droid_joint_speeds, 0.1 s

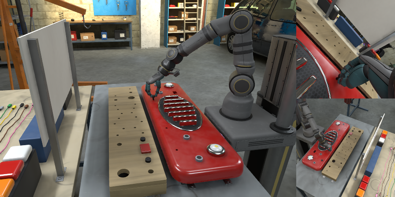R joints 28 2 -1 126 43 25 -64, 437 -136 950, 0 0 -100, 100 0 0, 11, tips 12 26 105, 18 50 106, 4 49 106. Torso joints 520. Base. Camera 623 846 1374, -15 -90 -41, -99 16 0

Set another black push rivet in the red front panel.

[0.00, 0.05, 0.02, 0.04, 0.12, -0.07, -0.13, 1.00, 0.000, 0.000, 0.000, 0.000, 0.000, 0.000, 0.000, 0.000, 0.000, 0.000, 0.000, 0.000, 0.00]
